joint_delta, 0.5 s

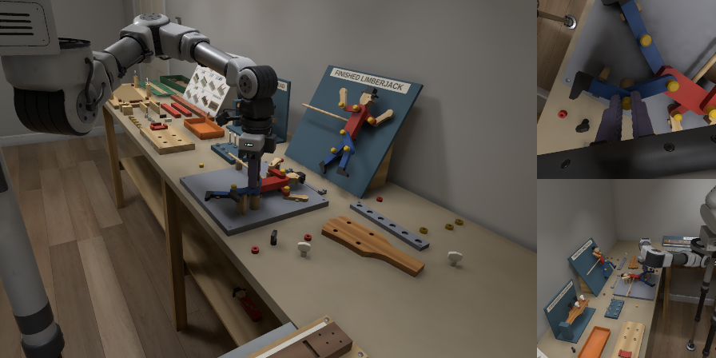R joints -43 107 91 130 78 78 -33, 581 -140 90, 0 0 -100, 79 61 0, 13. Torso joints 636. Base. Camera 122 -712 440, 60 68 -43, 77 -64 5

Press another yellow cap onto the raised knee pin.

R498505489497489506504515 B500500500
